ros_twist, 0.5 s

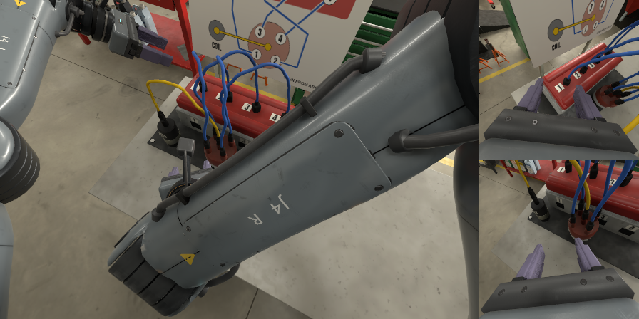R 426 64 191, 69 5 -72, 6 -100 -1, 60. L 743 97 266, 11 -76 -64, -99 -15 0, 60. Base. Head -10 64. Camera 221 -11 635, 43 -8 -90, -17 -98 0

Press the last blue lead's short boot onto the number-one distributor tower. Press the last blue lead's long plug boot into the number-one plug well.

finished: true
